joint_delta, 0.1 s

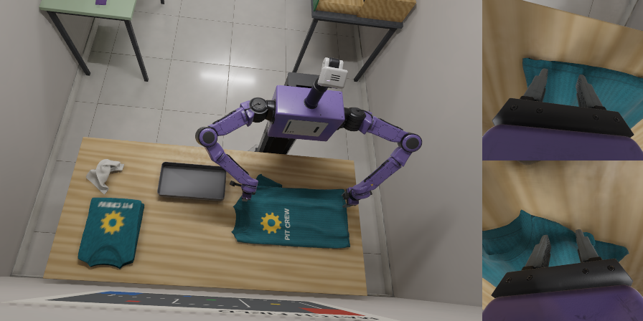R joints 94 60 53 117 -86 -70 -6, 399 -249 844, 0 0 -100, -100 6 0, 50. L joints 111 71 33 116 -85 -63 -27, 389 348 842, 0 1 -100, 100 1 0, 56. Torso joints 822. Base. Camera 851 -409 2479, -38 7 -92, -5 99 10

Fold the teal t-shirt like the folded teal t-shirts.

R471475494466476535520500 L460468499476474550503500 B500500500
